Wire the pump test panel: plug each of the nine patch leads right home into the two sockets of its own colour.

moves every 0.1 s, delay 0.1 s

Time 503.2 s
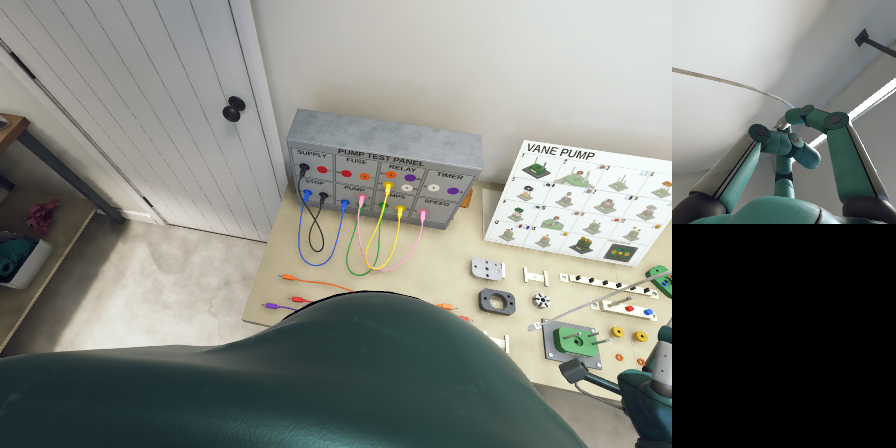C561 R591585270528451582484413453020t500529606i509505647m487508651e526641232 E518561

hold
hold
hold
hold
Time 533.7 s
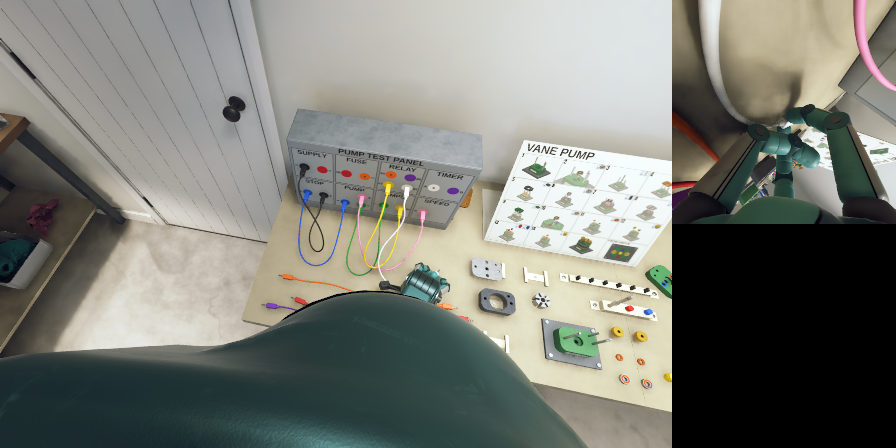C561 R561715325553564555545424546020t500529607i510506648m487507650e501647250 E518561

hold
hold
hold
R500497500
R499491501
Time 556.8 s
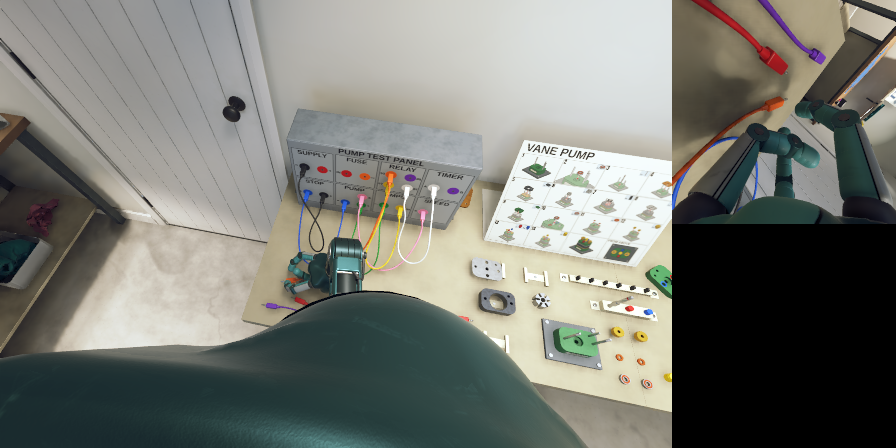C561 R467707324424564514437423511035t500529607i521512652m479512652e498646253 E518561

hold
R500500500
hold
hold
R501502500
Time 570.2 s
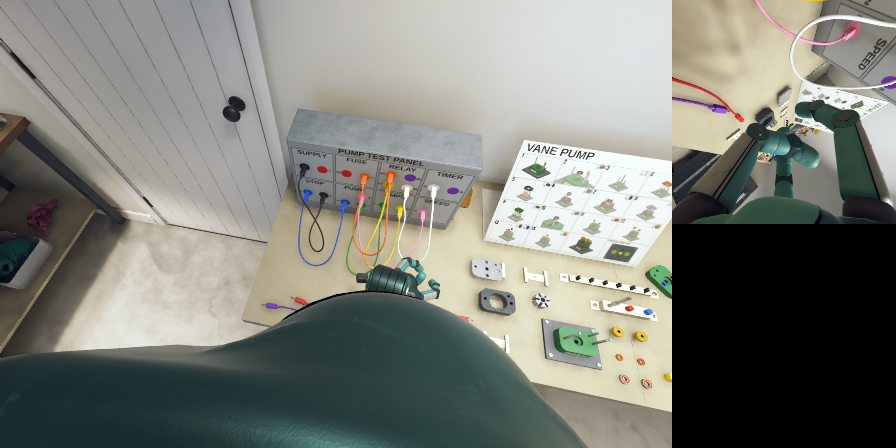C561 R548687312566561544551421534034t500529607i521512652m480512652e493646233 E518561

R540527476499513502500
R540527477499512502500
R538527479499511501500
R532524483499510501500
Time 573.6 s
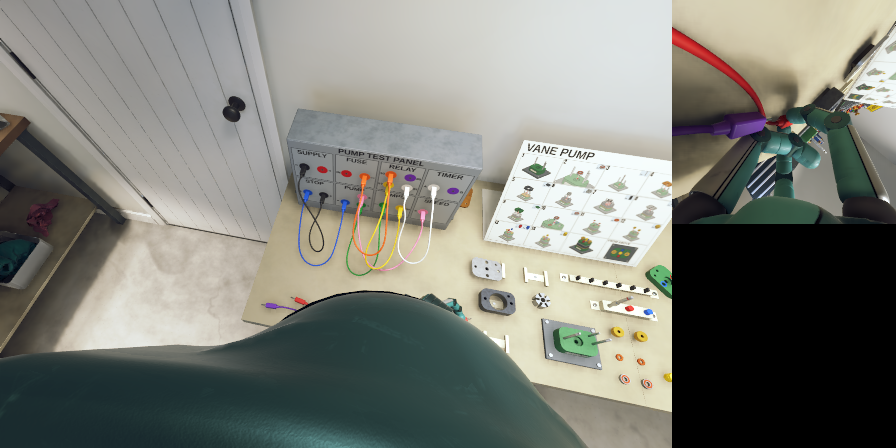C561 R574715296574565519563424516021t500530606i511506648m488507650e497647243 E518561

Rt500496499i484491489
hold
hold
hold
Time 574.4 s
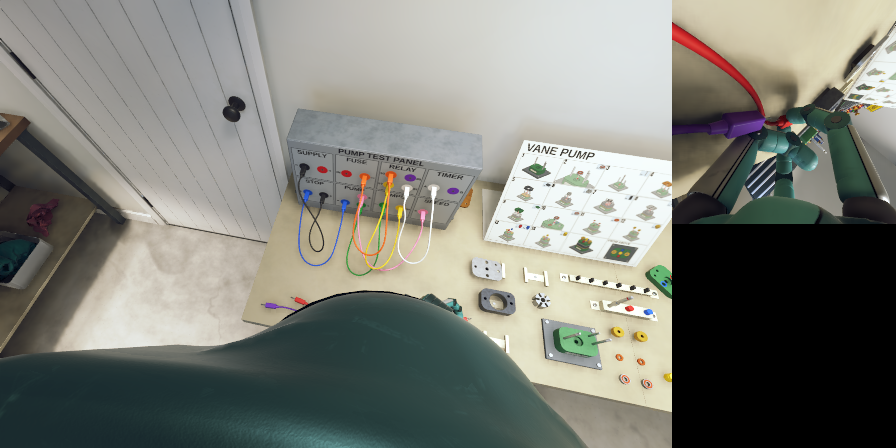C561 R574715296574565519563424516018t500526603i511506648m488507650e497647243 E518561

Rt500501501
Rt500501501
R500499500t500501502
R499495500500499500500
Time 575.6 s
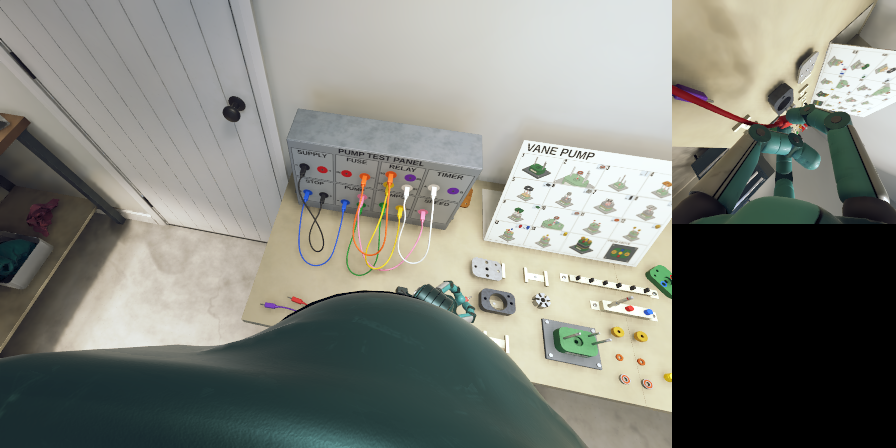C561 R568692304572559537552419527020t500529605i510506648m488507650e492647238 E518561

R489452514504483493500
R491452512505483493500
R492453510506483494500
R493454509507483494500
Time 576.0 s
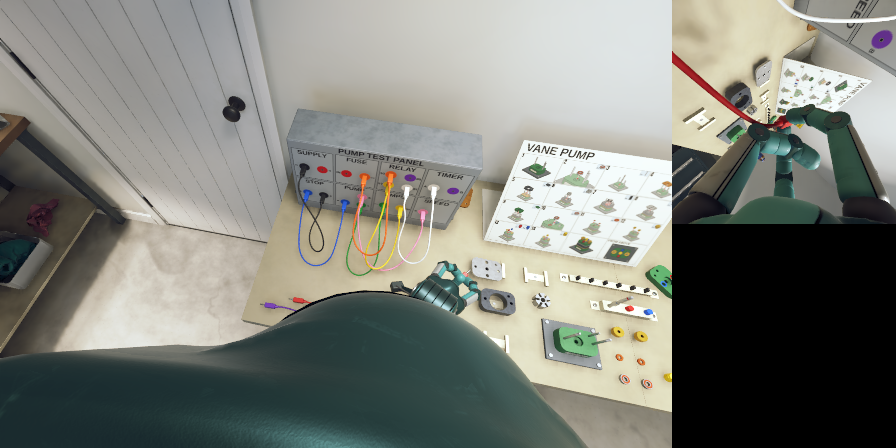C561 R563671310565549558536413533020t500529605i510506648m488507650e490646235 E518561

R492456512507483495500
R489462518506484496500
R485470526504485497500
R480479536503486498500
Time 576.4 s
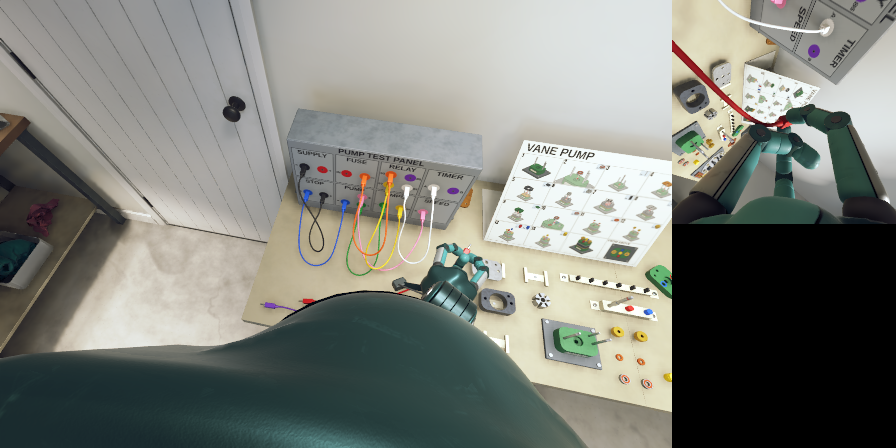C561 R559653316552539576522408532020t500529605i510506648m488507650e492647238 E518561

R477487542502487499500
R473493545500488500500
R470497544499488500500
R467500543499489501500
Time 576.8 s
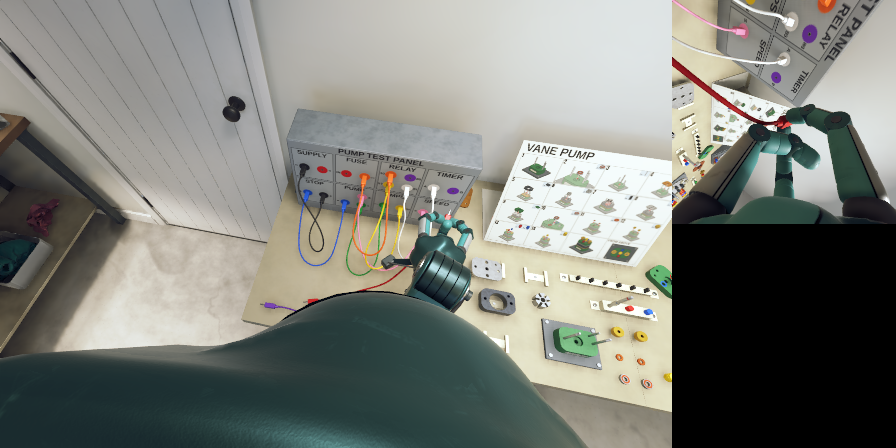C561 R549647333537536585514407534020t500529605i510506648m488507650e499647245 E518561

R464504540498490501500
R460507536496492501500
R457511532495493502500
R456516527494494502500
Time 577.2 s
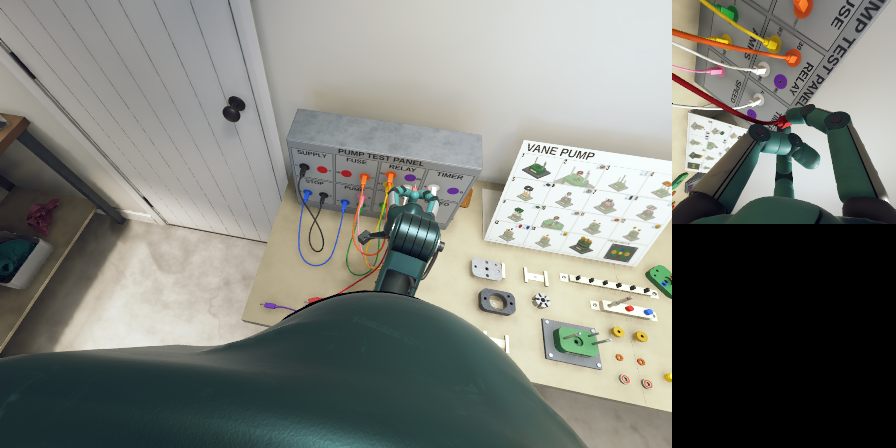C561 R534648350525540588510408538020t500529606i510506648m488507650e502646255 E518561

R455520522492495502500
R454524518490497502500
R455526515489499502500
R458525513490500503500
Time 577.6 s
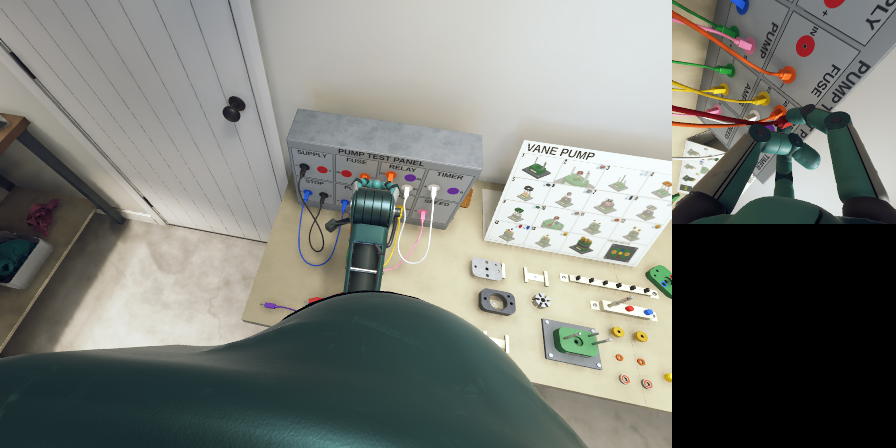C561 R516656360518550585510413549020t500529605i510506648m488507650e500645263 E518561

R465522511491500502500
R474517511493500502500
R484511510495500501500
R493505509
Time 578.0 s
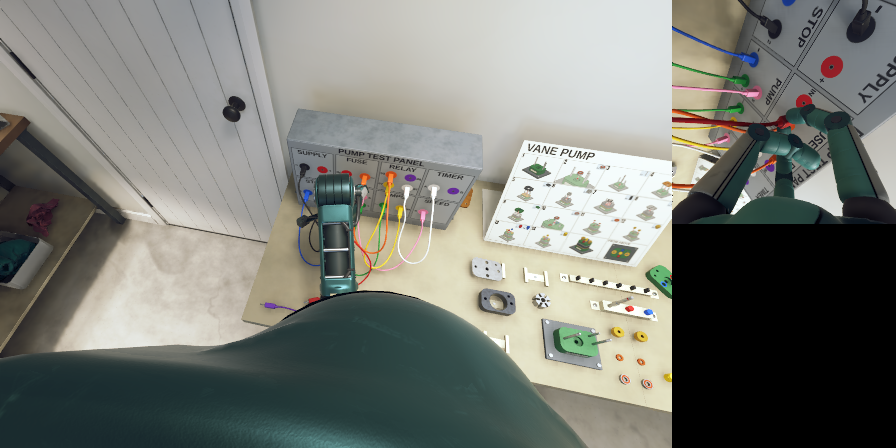C561 R501666365517561578512420559020t500529605i510506648m488507650e496643270 E518561

R499501507
R501499505500499501500
R501500503
hold
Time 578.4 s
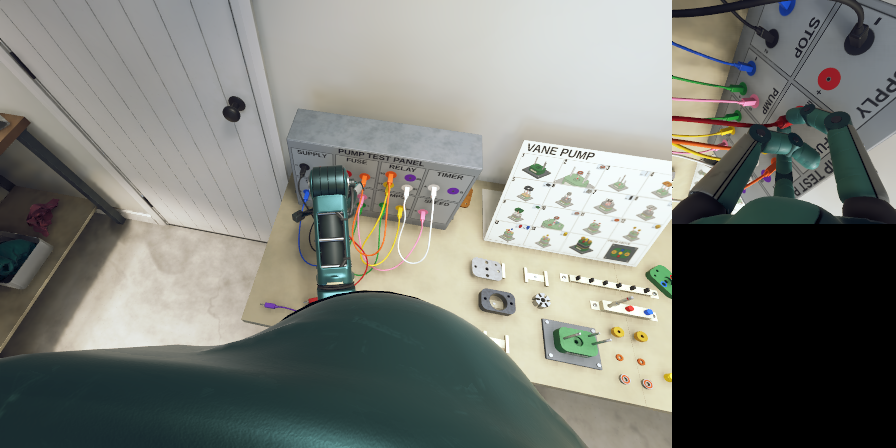C561 R499667368517562576513422561020t500529605i510506648m488507650e496642273 E518561

hold
hold
hold
hold
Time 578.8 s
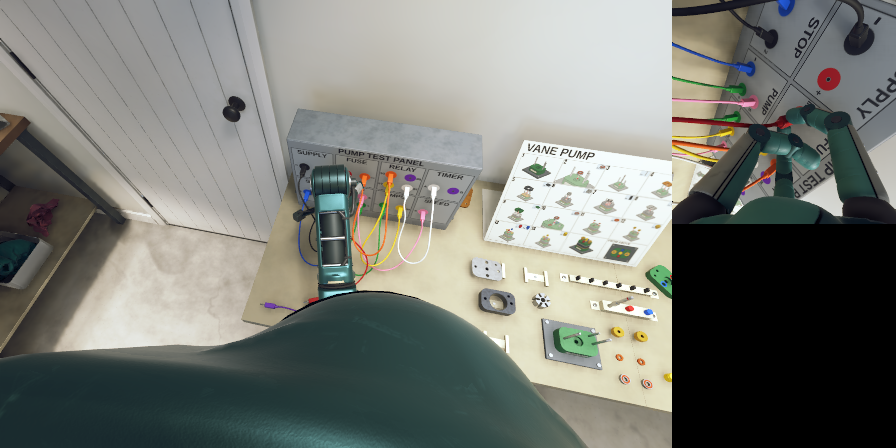C561 R499667368516562576513422561020t500529605i510506648m488507650e496642274 E518561

hold
hold
hold
hold
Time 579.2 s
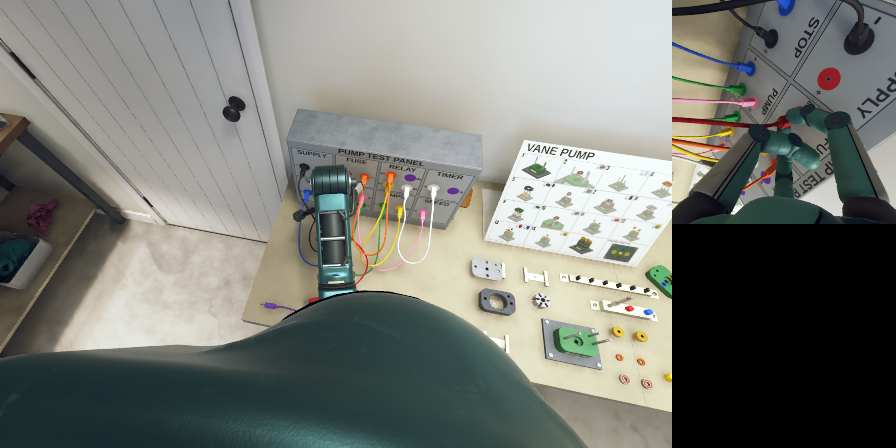C561 R499667368516562576513422561020t500529606i510506648m488507650e496642274 E518561

hold
R500500502500501500500
R501500503
R501500504
R501500504
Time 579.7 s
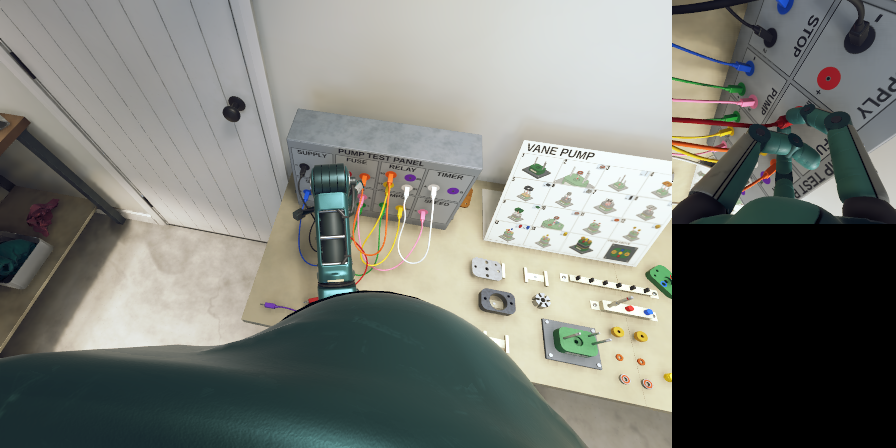C561 R500667369517562576513422561020t500529605i510506648m488507650e496641274 E518561

R501500504
R501500505
R501500506
R501500506
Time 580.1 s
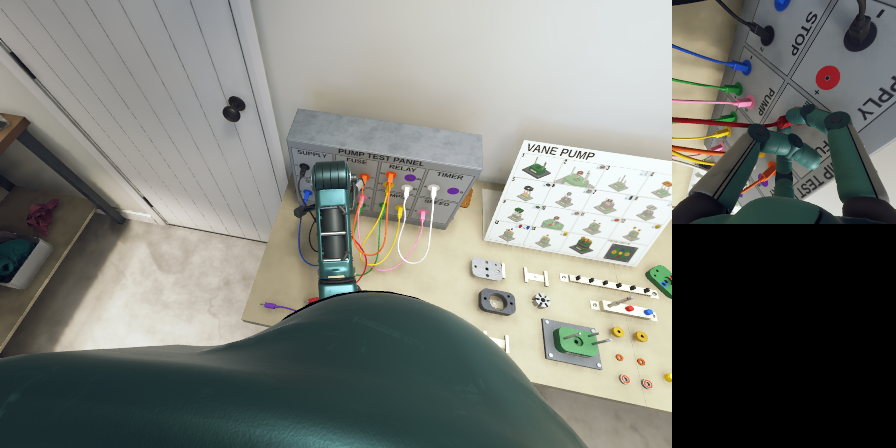C561 R500667371517562576513422561020t500529606i510506648m488507650e496641276 E518561

R501500506
R501499506
R502499507
R503500508
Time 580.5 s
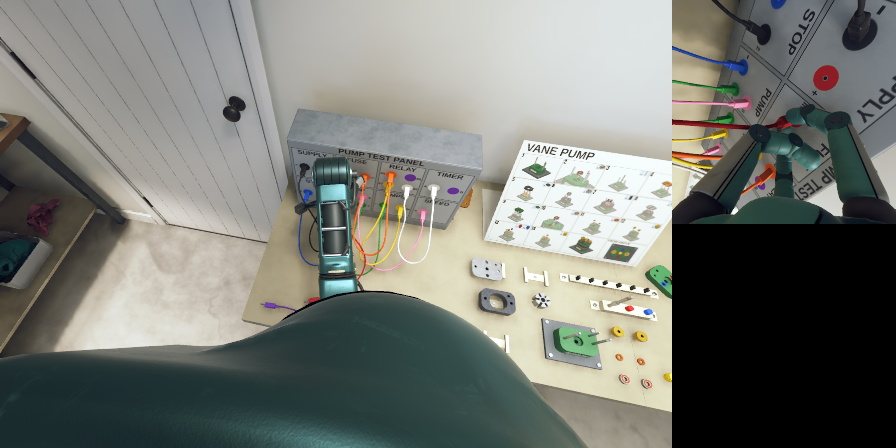C561 R500667373517563576513422561020t500529605i510506647m488507650e496640278 E518561

R503500509
R502500509
R503500511501501499500
R503500512
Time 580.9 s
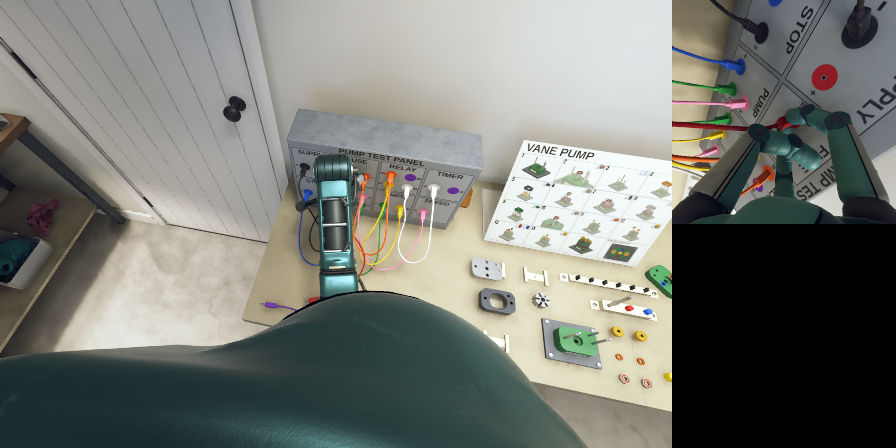C561 R501667375517563576513422561020t500529605i510506647m488507649e496639280 E518561

R504500514t500500501
R503500515
R504500516t500500499
R503500515t500500498
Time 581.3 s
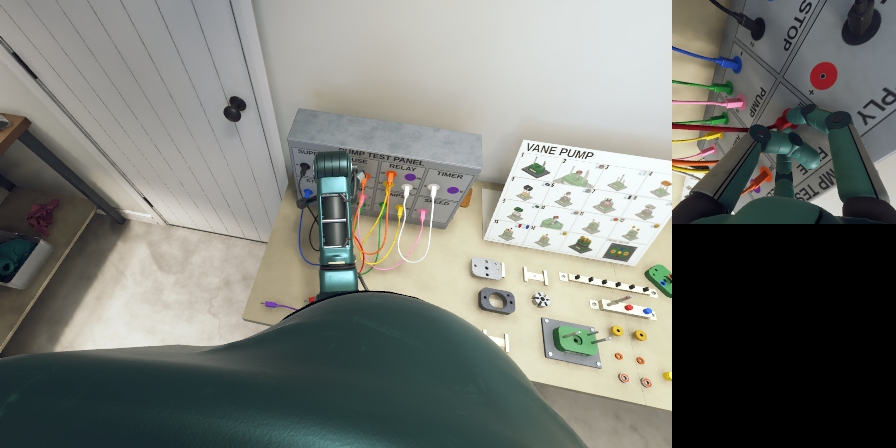C560 R501667377518563576513422561020t500529606i511506647m488507648e496639283 E518561

R501501503500500500500
hold
hold
hold
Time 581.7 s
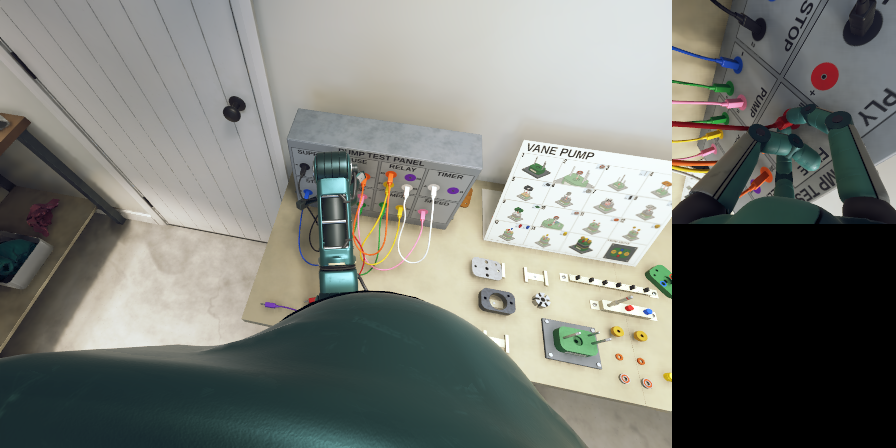C561 R501667376517563576513422562020t500529604i511506647m488507648e496639281 E518561

hold
hold
R501500501501500501500
R500499498
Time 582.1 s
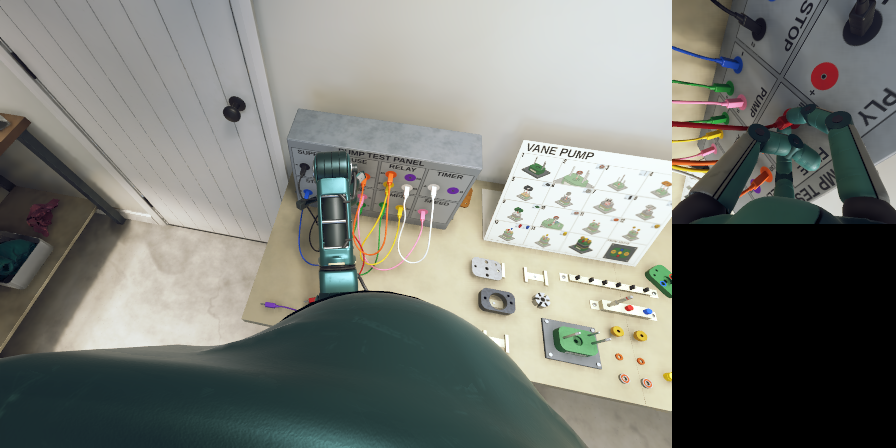C561 R501667376517563576513422561020t500529604i511506647m488507649e496639281 E518561

hold
hold
hold
hold
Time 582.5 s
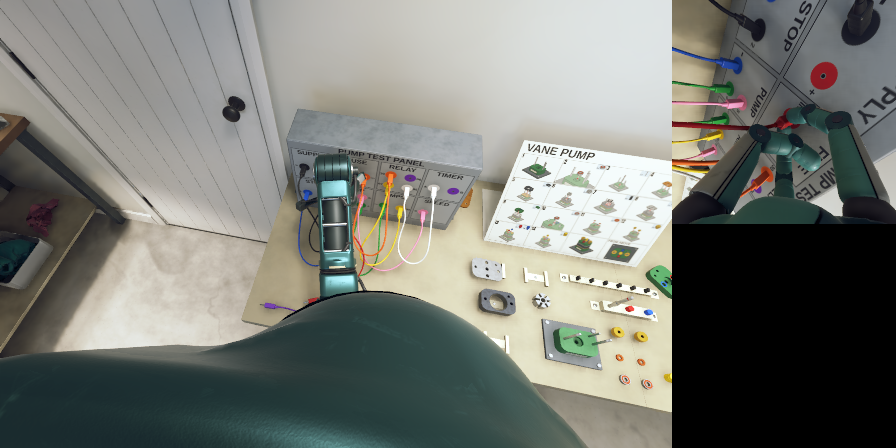C561 R501667375517562576514422561020t500529604i511506648m488507649e496639279 E518561

R500500499t500500501i509505498m491505498
hold
Rt500500502m491505498
Ri510506501m491505501
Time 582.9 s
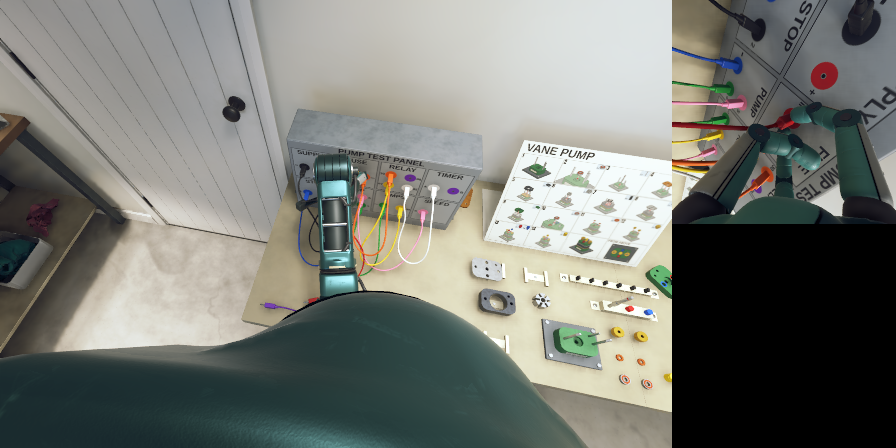C561 R501667375517562576514422561030t500529605i517510646m482510647e496639279 E518561

Ri504503504m497502504
Ri499500504m501499504
Ri496498503m503498503
R500500500i498499503m502499502
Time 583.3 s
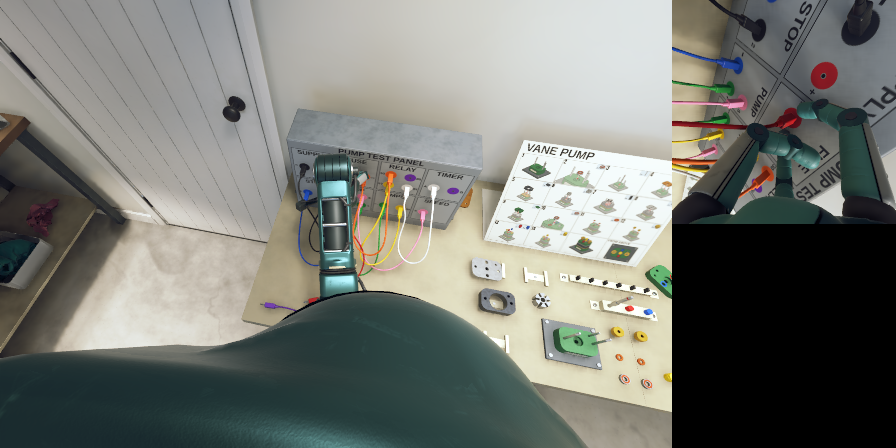C561 R501667375517562576514422561037t500529606i522513650m478513651e496639279 E518561

Rm501499502
Rm501500502
Ri500500501m501500502
Rm500500502
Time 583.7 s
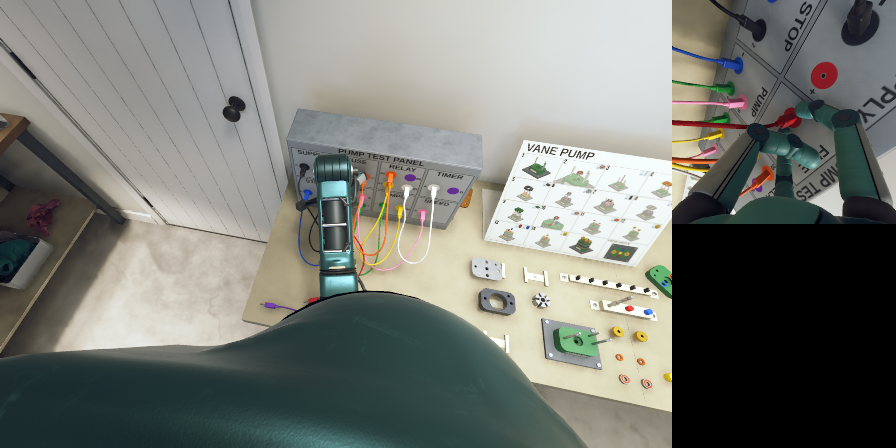C561 R501667375517562576514422561034t500529607i521512652m480511653e496639279 E518561

hold
Rm498501500
R500499500m497502499
R499497496m495503498
R498496489500499500500m496502497
R497496479500496500500m500500499
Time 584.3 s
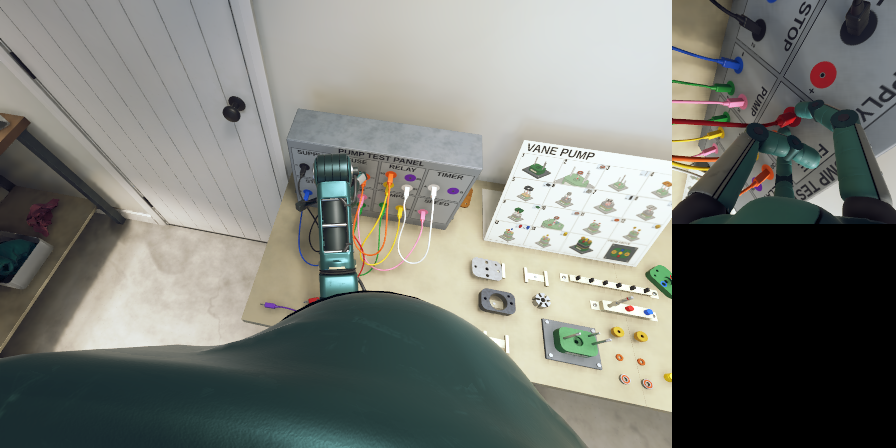C561 R501667374517562576514422561035t500529606i521512653m479512652e496640279 E518561

R496499469500492500500m502499501
R496503460501488500500
R495508453500485500500
R495513450500482500500
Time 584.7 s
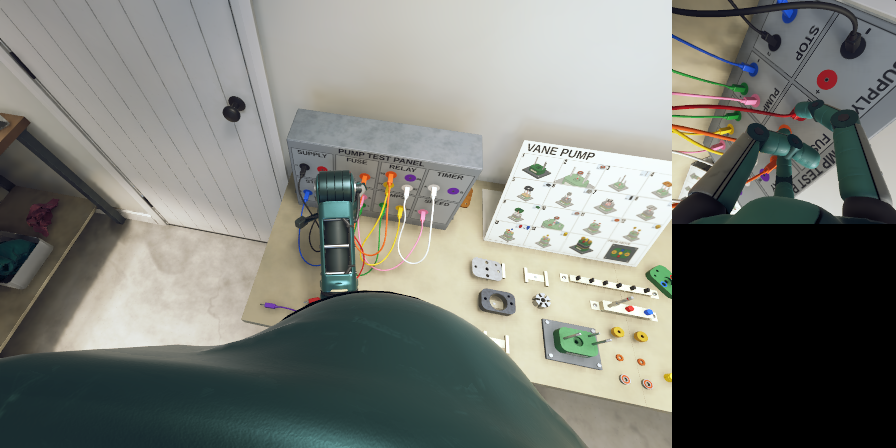C561 R499666363509562578507421561035t500529606i521512653m479512652e497643268 E518561

R496516451500481500500
R496519454500480500500
R497520460500480500500
R498522466500480499500
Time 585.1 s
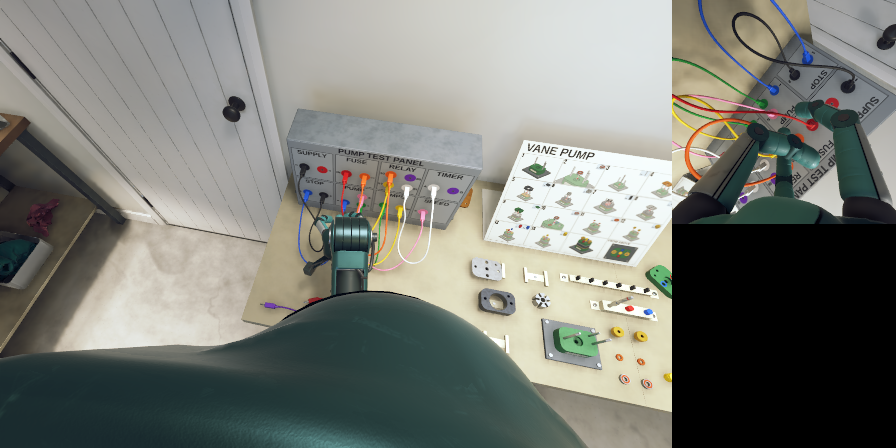C561 R496672343488562578491421561035t500529606i521512653m479512652e498647247 E518561

R498524471500480499500
R499525475499480500500
R499524478499480500500
R497523480499480499500
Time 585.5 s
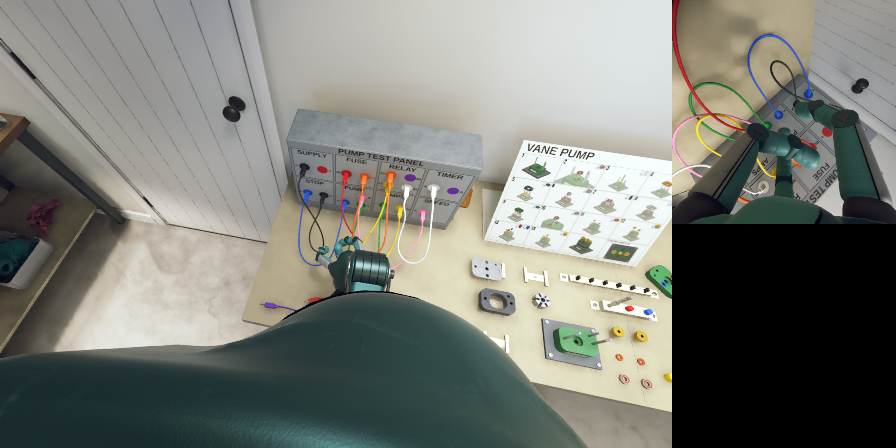C561 R494682330467562571474422556035t500529606i521512653m479512652e496647236 E518561

R495522482500480499500
R493520484500480500500
R492518486500481500500
R491517488499481499500
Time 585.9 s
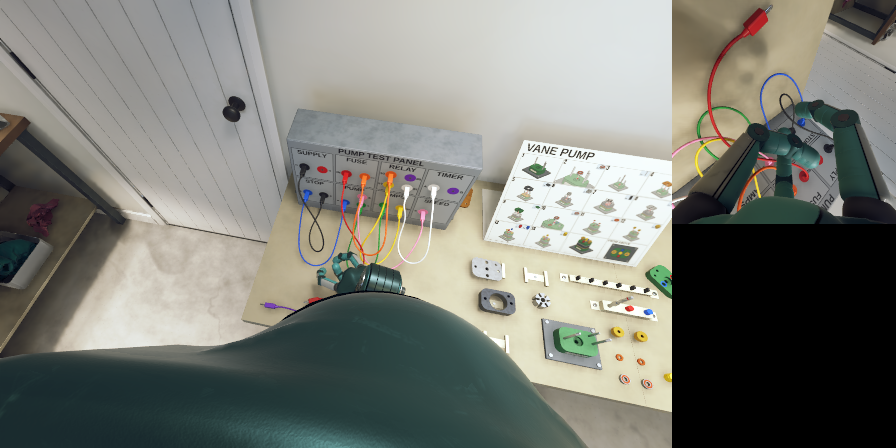C561 R492691322448562559458422547035t500529607i521512653m479512652e494646233 E518561

R491516490499480499500
R492514491500480500500
R493512491500480500500
R494511492500480499500
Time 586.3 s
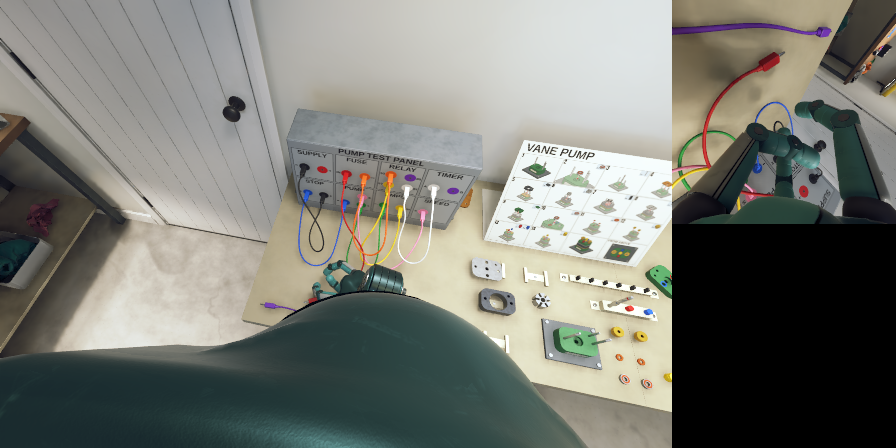C561 R488698317434563542447422533035t500529606i521512653m479512652e495647236 E518561

R494510493500480499500
R494510494500481499500
R495510494499483499500
R496510496499487499500
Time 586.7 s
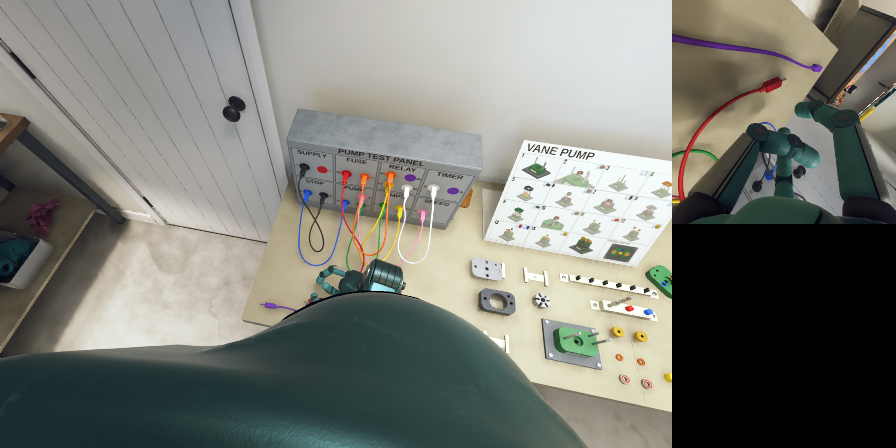C561 R485702313426563522439423517035t500529606i521512653m479512652e496647241 E518561

R497510497500491500500
R498509498500494500500
R499507499
R500505500
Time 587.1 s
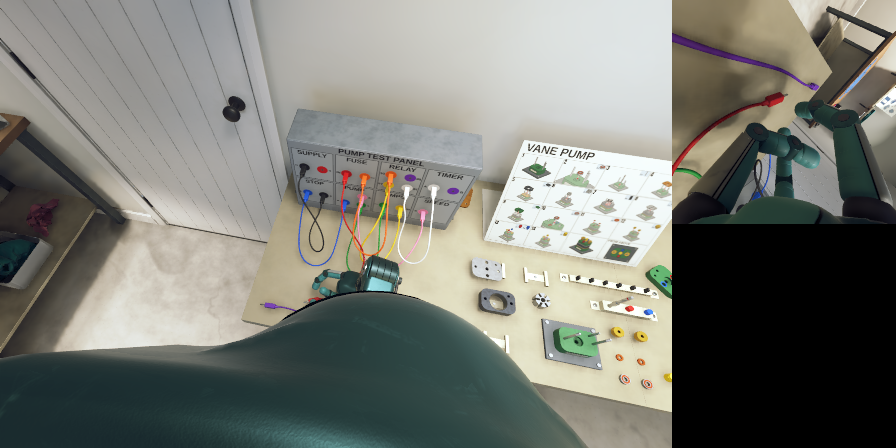C561 R484706311424564510437423508035t500529606i521512653m479512652e498647244 E518561

R500504500
hold
hold
hold
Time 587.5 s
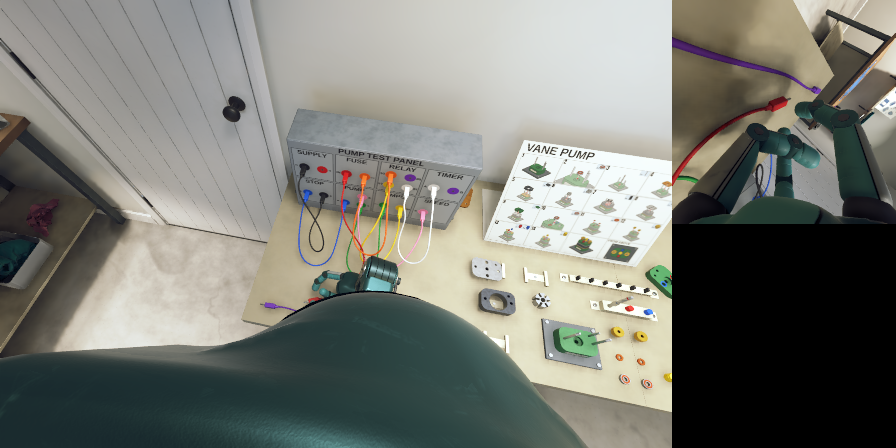C561 R484708311424564510436423508035t500529606i521512653m479512652e498647245 E518561

hold
R500502499
R500505499500499500500
R499508500500498500500
R499511500500498500500
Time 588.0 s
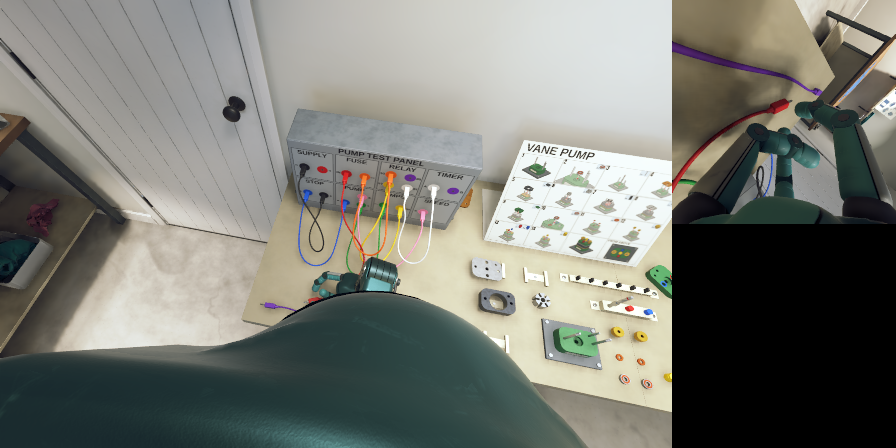C561 R484709311424564509436423507035t500529606i521512653m479512652e498647245 E518561

R500512500
R500511500
R500507500
R500505500
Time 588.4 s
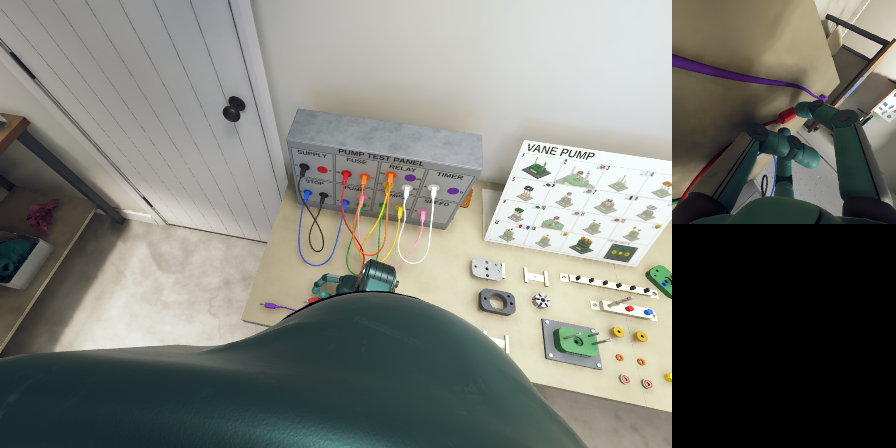C561 R483714311424564508436423506035t500529606i521512653m479512652e498647246 E518561

hold
hold
hold
Ri488493499m511494499
Ri482489490m518490491
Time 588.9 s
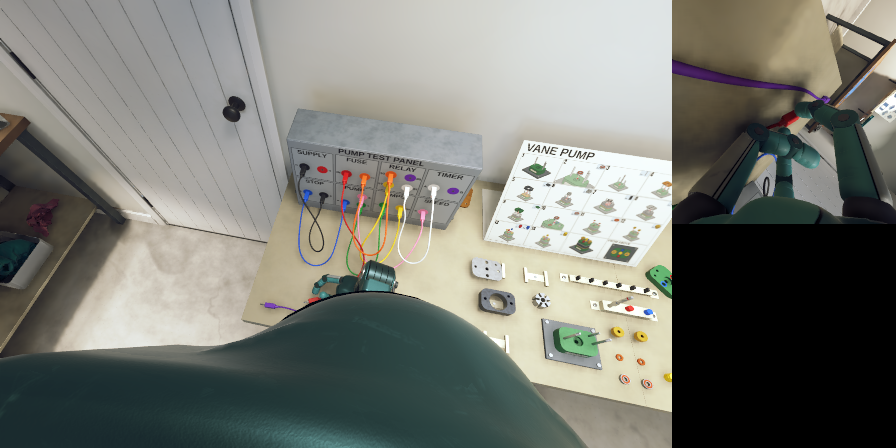C561 R483715311424564508436423506035t500529606i521512653m479512652e498647246 E518561

Ri482489490m518489490
Ri482490488m518490488
Ri483490488m517490488
Rm517490488
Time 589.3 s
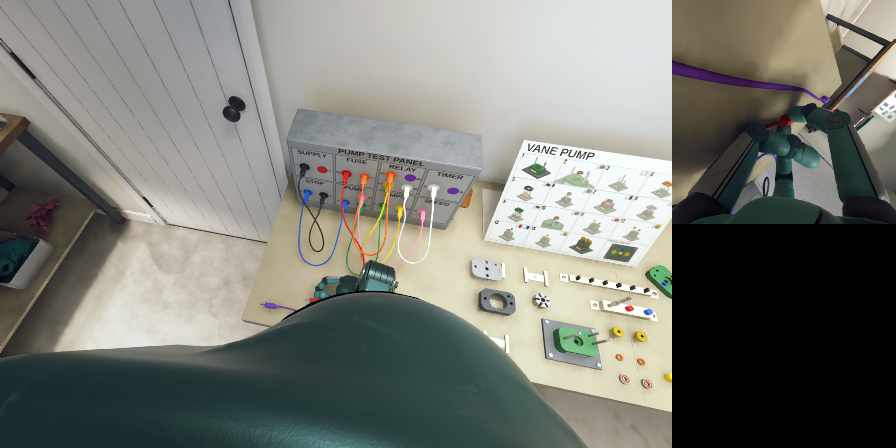C561 R483715311424564508436423506021t500529607i512507650m489506649e498647246 E518561

hold
Ri482490488
Rt500500498m516491489
hold
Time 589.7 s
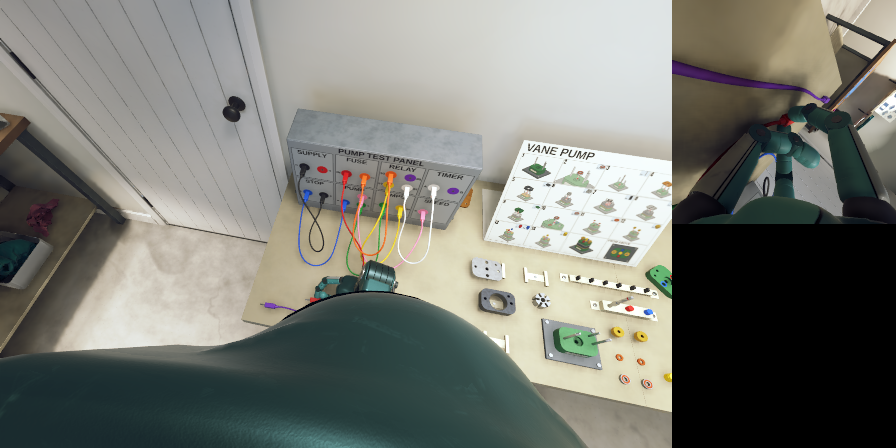C561 R483715311424564508436423506020t500529605i513507650m490506648e498647246 E518561

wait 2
R500497500
R500492500
R502487502500503500500
R503484503500507500500
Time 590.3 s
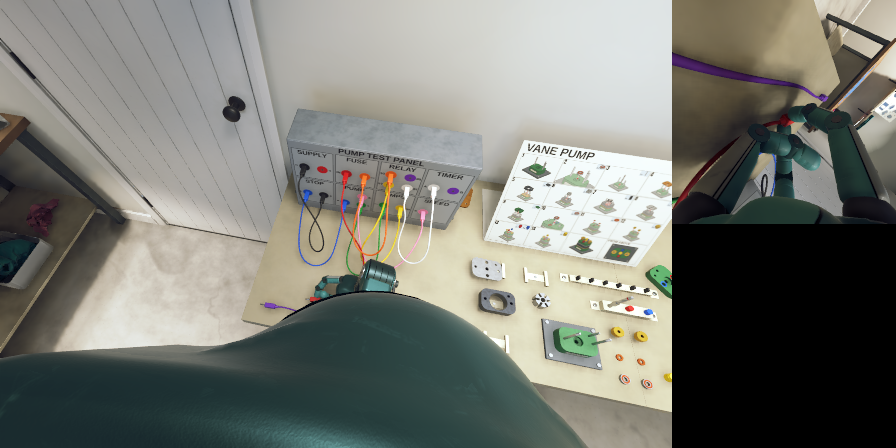C561 R483712311424564508436423507020t500529604i513507650m490506648e498647246 E518561

R505482505500511500500
R507480506500514500500
R508481507500517501500
R508482508500518501500
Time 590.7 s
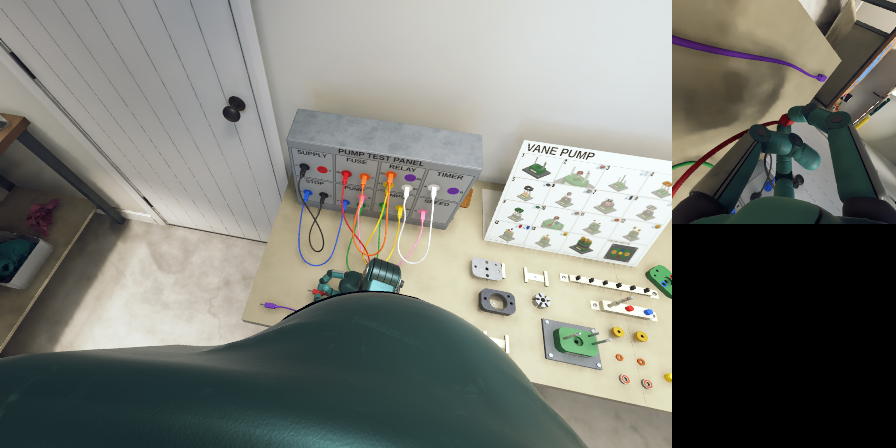C561 R486705314426564521438423517020t500529605i513507650m490506648e497647243 E518561

R509482508500519501500
R508482509500519501500
R507482510501519501500
R505482511501518501500
